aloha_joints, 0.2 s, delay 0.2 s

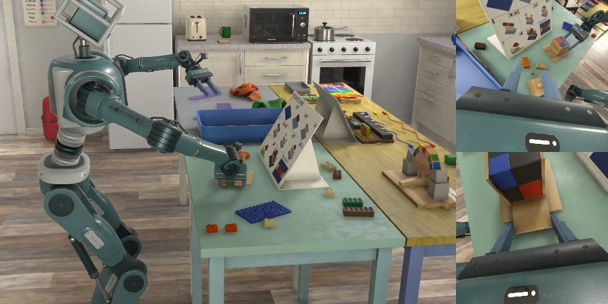R joints 74 52 -102 86 -52 34 -68, 519 -171 21, 21 68 -70, 95 -30 -1, 74. L joints 66 72 -59 95 -58 57 -49, 529 288 250, 42 -71 -56, -86 -51 0, 42. Torso joints 386. Base. Camera 82 -2049 797, 21 92 -32, 98 -22 1
[1.151, 1.257, -1.027, 1.650, -1.010, 0.995, -0.847, 0.39, 1.289, 0.900, -1.786, 1.495, -0.900, 0.601, -1.181, 0.67, 0.386, 0.000, 0.000, 0.000]

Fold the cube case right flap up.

[1.151, 1.256, -1.027, 1.649, -1.010, 0.995, -0.848, 0.39, 1.416, 0.901, -1.863, 1.558, -1.000, 0.620, -1.004, 0.66, 0.386, 0.000, 0.000, 0.000]
